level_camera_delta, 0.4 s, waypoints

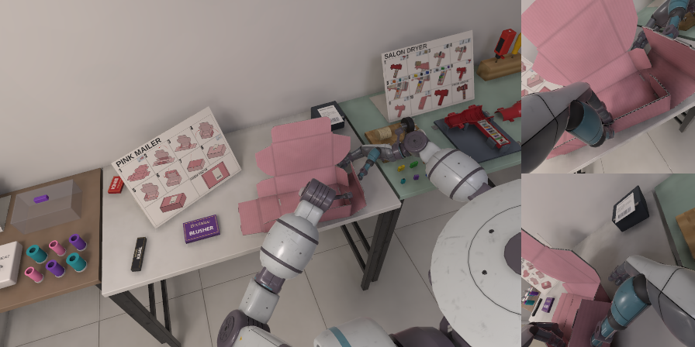R 229 1100 906, -80 31 -52, -37 42 83, 114, tips 21 -9 153, 30 125 155, 6 125 154. L 66 1116 723, 2 99 -13, 27 -13 -95, 0, tips 21 -47 153, 30 -63 155, 6 -66 153. Base. Camera 2029, -8 77 64, 99 11 0

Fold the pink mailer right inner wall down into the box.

R464495487490491510499t500500500i500500500m500500500 L500511500499500500501t505468486i498521490m501507497 B500500500
